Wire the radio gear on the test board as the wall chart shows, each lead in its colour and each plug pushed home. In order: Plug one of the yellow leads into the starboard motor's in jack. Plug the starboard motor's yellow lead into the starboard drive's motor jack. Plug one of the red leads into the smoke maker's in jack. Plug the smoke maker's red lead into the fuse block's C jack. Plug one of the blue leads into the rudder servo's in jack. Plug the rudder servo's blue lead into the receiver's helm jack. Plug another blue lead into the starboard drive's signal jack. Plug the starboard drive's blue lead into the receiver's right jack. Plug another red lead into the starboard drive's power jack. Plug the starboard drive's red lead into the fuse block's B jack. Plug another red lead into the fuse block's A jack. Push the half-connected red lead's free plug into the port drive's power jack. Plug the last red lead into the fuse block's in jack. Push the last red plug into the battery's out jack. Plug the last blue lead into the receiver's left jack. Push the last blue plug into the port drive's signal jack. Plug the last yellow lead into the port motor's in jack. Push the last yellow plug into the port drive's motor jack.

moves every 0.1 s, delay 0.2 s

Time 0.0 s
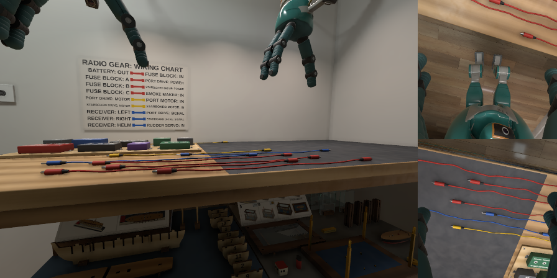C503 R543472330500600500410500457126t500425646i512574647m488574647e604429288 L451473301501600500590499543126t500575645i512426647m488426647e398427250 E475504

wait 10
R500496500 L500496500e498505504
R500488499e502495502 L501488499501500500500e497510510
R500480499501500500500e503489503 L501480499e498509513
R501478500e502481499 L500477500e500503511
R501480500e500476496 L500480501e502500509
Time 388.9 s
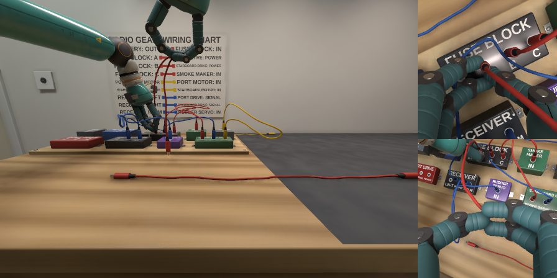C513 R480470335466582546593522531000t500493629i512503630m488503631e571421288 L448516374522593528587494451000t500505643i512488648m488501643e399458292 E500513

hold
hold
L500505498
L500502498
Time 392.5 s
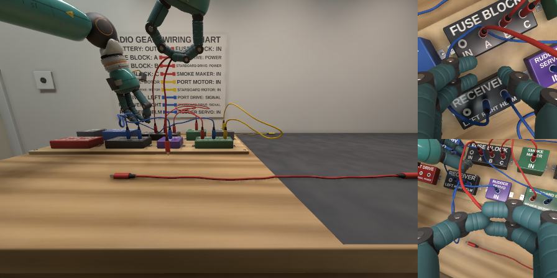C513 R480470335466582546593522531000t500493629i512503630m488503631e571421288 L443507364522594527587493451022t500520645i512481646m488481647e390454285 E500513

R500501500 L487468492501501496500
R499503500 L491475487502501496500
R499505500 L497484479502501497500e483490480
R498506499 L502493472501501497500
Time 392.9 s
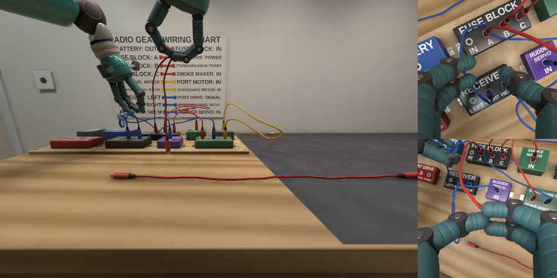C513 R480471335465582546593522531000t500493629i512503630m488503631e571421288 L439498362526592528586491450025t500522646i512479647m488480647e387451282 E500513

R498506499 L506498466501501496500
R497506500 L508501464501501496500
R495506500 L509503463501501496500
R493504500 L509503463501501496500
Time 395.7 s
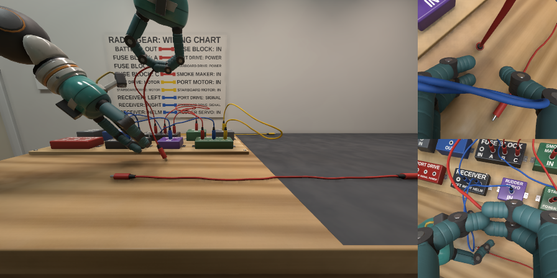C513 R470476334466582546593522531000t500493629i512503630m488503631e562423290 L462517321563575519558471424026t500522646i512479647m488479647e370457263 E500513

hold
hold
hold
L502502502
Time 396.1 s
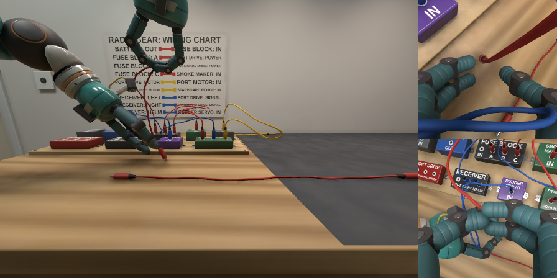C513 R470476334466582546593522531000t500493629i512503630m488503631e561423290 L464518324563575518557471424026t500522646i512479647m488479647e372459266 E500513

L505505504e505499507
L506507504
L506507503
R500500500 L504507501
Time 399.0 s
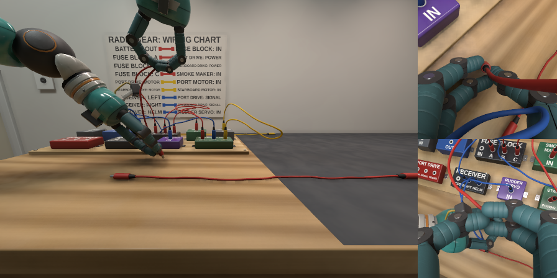C513 R470476334465582545592522531000t500493629i512503630m488503631e563423290 L466521326563575519558471424000t500508645i512488647m488500645e374459269 E500513

R499494495499499500500 L469480501499495505500
R496494495499499501500 L471479502499496505500
R497494495 L476475505499496505500
R498496495e499495497 L481471507499495506500
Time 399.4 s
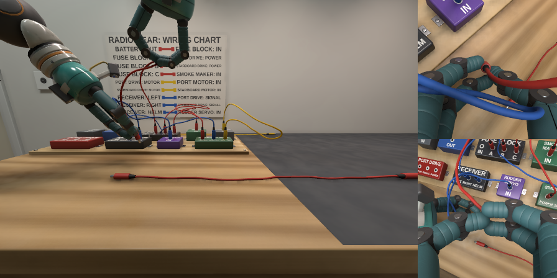C513 R472473332464582544592523532000t500493629i512503630m488503631e565422290 L452509326557579521564474428000t500508645i512488647m488500645e369454260 E500513

R498498495499499500500e499496497 L484467508498495506500
R496500495 L485466509498495506500
R491500495499499501500 L483472509499495505500
R486499495 L479478510499496505500e503489500
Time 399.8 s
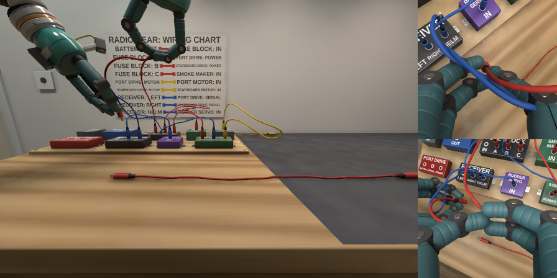C513 R471472330463582543591524533000t500493629i512503630m488503631e565421289 L443496329549584523571478433000t500508645i512488647m488500645e369449257 E500513

R478499497500499501500 L473487511499496506500e502493500
R471498500 L469493512499495506500e500498499
R467498504 L465499513499495505500e500500500
R464497507499499501500 L464499513499496505500
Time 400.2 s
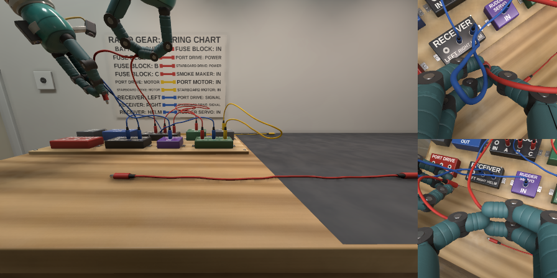C513 R463471328461582542591526534000t500493629i512503630m488503631e560420289 L433488334540588525577483438000t500508645i512488647m488500645e370445257 E500513

R464499509 L465500512499495506500
R465502511 L466501513499495506500
R468507510500499501500 L469506512499495505500
R473514509 L474514509499495505500
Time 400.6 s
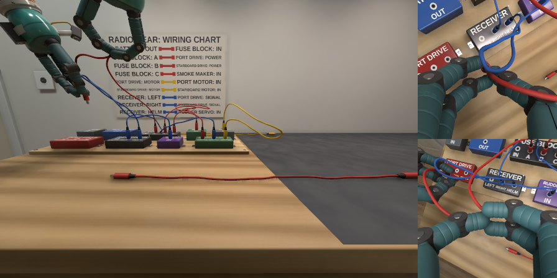C513 R448470332460582540590527534000t500493629i512503630m488503631e545423290 L417487339531592526582488444000t500508645i512488647m488500645e370446257 E500513

R479522506500499501500e481513500 L480523507499496506500
R484530504 L485529505499496506500
R487533504500499501500 L488534504
R489533503 L489533504500499501500
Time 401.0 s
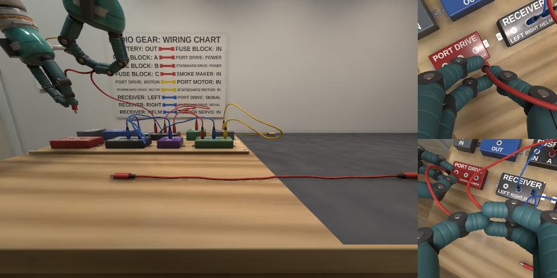C513 R437478335459582539589527535000t500493629i512503630m488503631e532430290 L406495343522594526586494450000t500508645i512488647m488500645e370447258 E500513

R493521502 L493521502
L498507500
hold
hold
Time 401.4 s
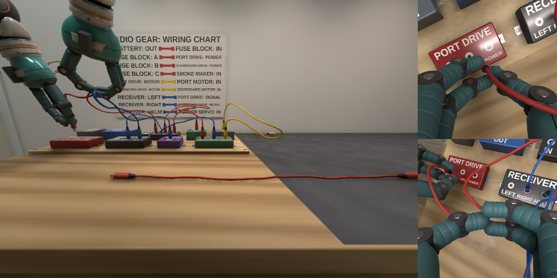C513 R432489337458582539589528536000t500493629i512503630m488503631e528437292 L402506344519595526587495452000t500508645i512488648m488500645e369450258 E500513

hold
hold
hold
hold
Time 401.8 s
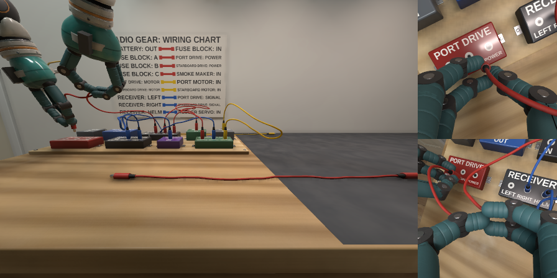C513 R433489337458582539589528536000t500493629i512503630m488503631e528437292 L402506344519595526587495452000t500508645i512488648m488500645e369450258 E500513

hold
hold
hold
hold
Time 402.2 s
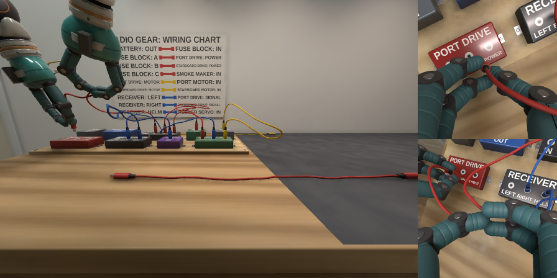C513 R433489337458582539589528536000t500493629i512503630m488503631e528437292 L402506344519595526587495452000t500508645i512488648m488500645e369450258 E500513

hold
hold
L505504505
L509507510
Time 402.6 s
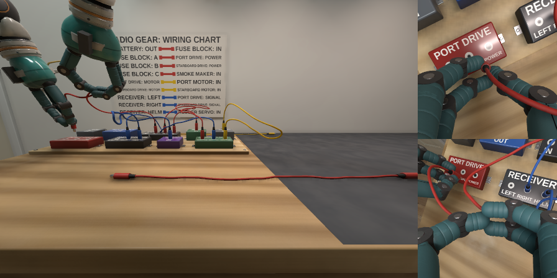C513 R433489337458582539589528536000t500493629i512503630m488503631e528437292 L402506344519595526587495452000t500508645i512488648m488500645e369450258 E500513

L510508510
L508507508e505499508
L505507505
L503505503
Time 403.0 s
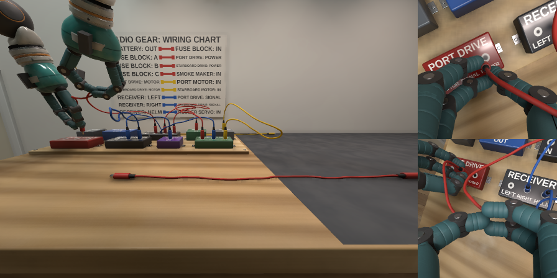C513 R433489337458582539589528536000t500493629i512503630m488503631e528437292 L405509348519595526587495452000t500508645i512488648m488500645e371452262 E500513

L500506500
L499505500
L500505500
L500504500
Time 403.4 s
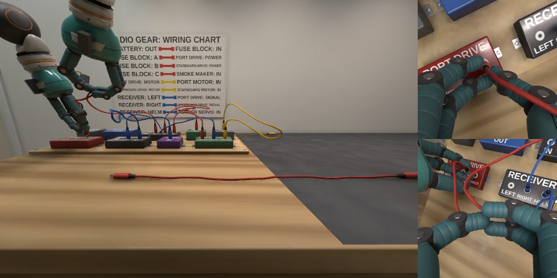C513 R433489337458582539589528536000t500493629i512503630m488503631e528437292 L406512349519595526587495452000t500508645i512488648m488500645e372452263 E500513

L500503500
hold
L500502500500499500500
hold
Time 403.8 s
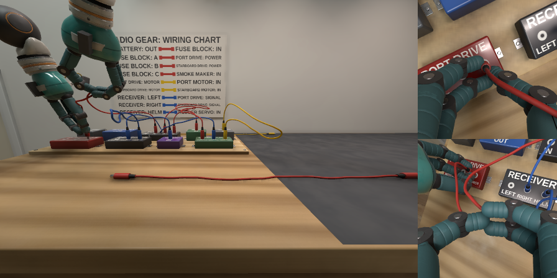C513 R433489336458582539589528536000t500493629i512503630m488503631e528437292 L406513349519595526587495452000t500508645i512488647m488500645e371452263 E500513

L500502499500500500500
hold
hold
L500501500t500488494i500514495m500506497
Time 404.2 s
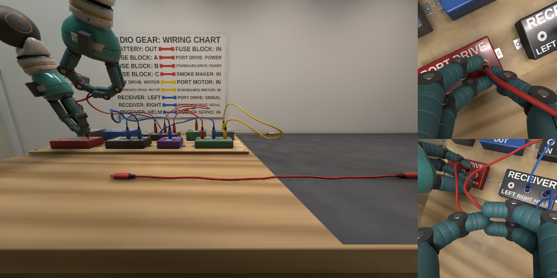C513 R433489337458582539589528536000t500493629i512503630m488503631e528437292 L406513349519594527588496452000t500508645i512488647m488500645e371452263 E500513

Lt500480489i500520491m500512493
Lt500476486i500523489m500515491
hold
L501503500
L501506500
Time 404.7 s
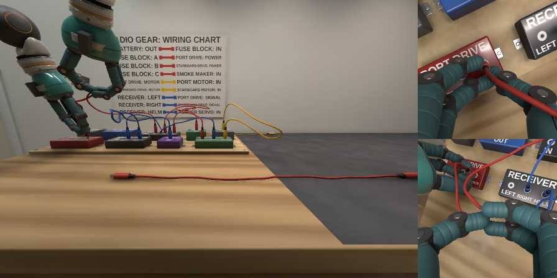C513 R433489337458582539589528536000t500493629i512503630m488503631e528437292 L407513349519594527588496452000t500507644i512488647m488502644e371452263 E500513

L500509500
L500511499
L500510499
hold
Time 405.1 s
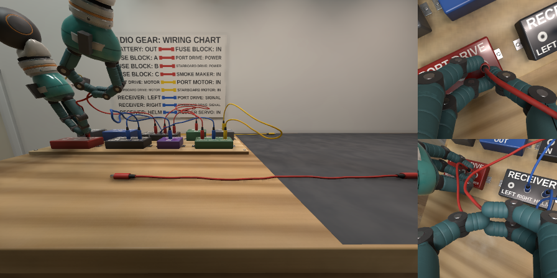C513 R433489336458582539589528536000t500493629i512503630m488503631e528437292 L407514349519594527588496452000t500506644i512488647m488502644e371453263 E500513

hold
L498508499
L497509499
L497509499
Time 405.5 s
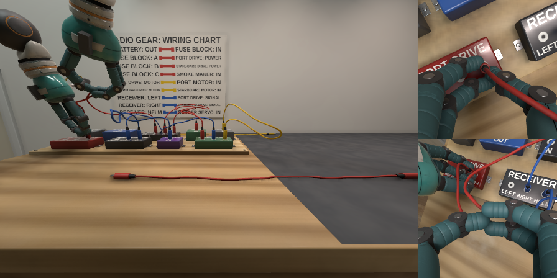C513 R433489337458582539589528536000t500493629i512503630m488503631e527437292 L407514349519594528588496452000t500506644i512488647m488502644e371453263 E500513

L497509499
hold
hold
L499506500
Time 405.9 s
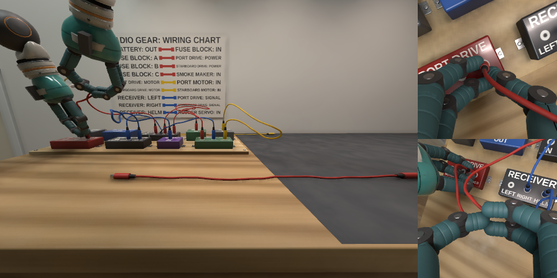C513 R433489337458582539589528536000t500493629i512503630m488503631e527437292 L406515349520594528588496452000t500506644i512488647m488502644e371453263 E500513

L500506500
hold
L501506499
hold
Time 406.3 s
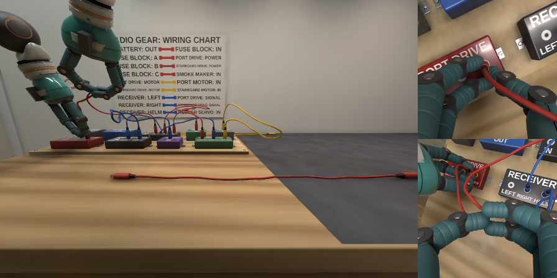C513 R433489336458582539589528536000t500493629i512503630m488503631e527437292 L406515349520594527588496452000t500506644i512488647m488502644e371453263 E500513

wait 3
L499505500
hold
hold
L499507499
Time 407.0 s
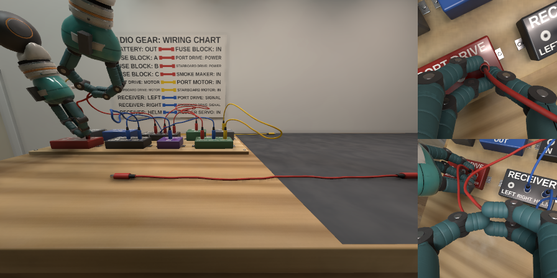C513 R433489336458582539589528536000t500493629i512503630m488503631e528437292 L407515349519594527588496452000t500506644i512488647m488502644e371453263 E500513

L499508499
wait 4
L499505499
L499502499
L499500500
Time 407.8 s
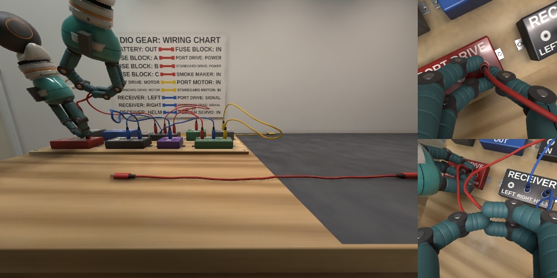C513 R433489337458582539589528536000t500493629i512503630m488503631e528437292 L407515349519594528588496452000t500506644i512488647m488502644e371453263 E500513

L499498500
L500498499
L500498499
hold
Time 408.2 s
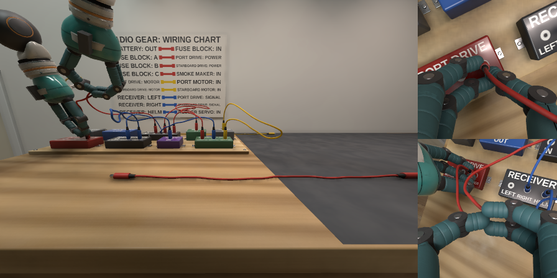C513 R433489337458582539589528536000t500493629i512503630m488503631e528437292 L407515349519595526588496452000t500506644i512488648m488502644e371453263 E500513

hold
Lt500481489i500521490m500510494
L500499500t500493496i500511495m500498499
Lt500508500i500498498m500485502
Lt500514501i500493499m500484502
Lt500515502i500493499m500483503
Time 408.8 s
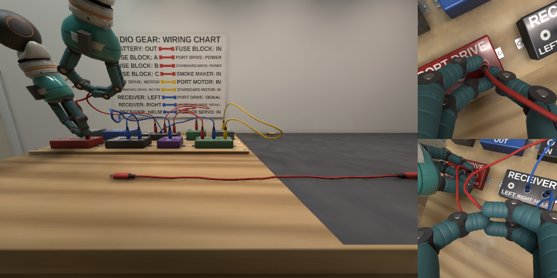C513 R433489336458582539589528536000t500493629i512503630m488503631e528437292 L407515349519595526588496452000t500506644i512488648m488501644e371453263 E500513

Li500494500
Lt500503501i500498500m500494501
hold
R500501498
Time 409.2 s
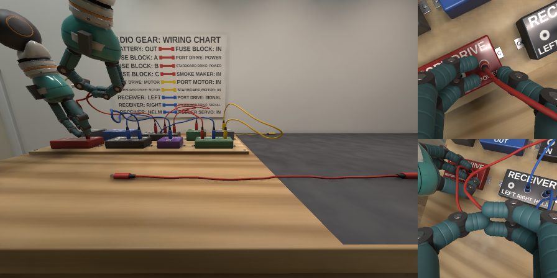C513 R433489337458582539589528536000t500493629i512503630m488503631e528437292 L407514349519594526588495452021t500521646i512481646m488484646e371453263 E500513

R500502494500499500500
R501502490500498500500
R501503486501497500500 L499500499
R500503484501496499500t500501499i500500499m500499499 L498498496
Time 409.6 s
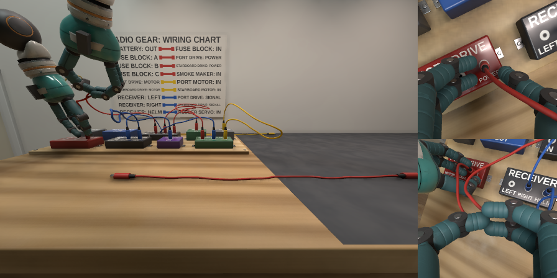C513 R433489336458582539589528536000t500493629i512503630m488503631e528437292 L407514349519594526588495452023t500521646i512480646m488481647e371453263 E500513

R500503484501496499500t500490501i500512502m500511501e503493498 L496495493
R500503487501497500500t500478502i500521502m500520501e503493498 L494490489
R501503491500498500500t500475502i500524502m500524501 L493487485
R500501495t500481501i500518501m500518501 L491484483
